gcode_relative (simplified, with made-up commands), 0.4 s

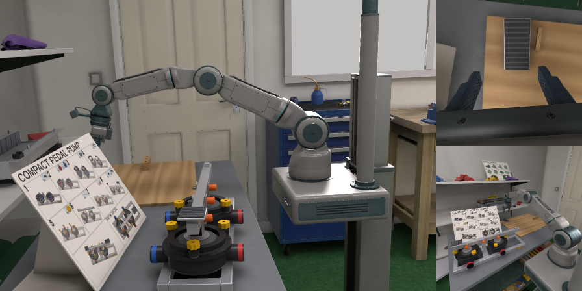R 800 -49 1025, 24 3 -97, 18 -98 2, 75. Base. Camera 465 1494 1399, -6 -97 -22, -100 7 -4

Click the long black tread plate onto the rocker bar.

G91 G1 X15.8 Y-13.5 Z-57.0 A1.1 B-0.4 C-3.9 S74.5
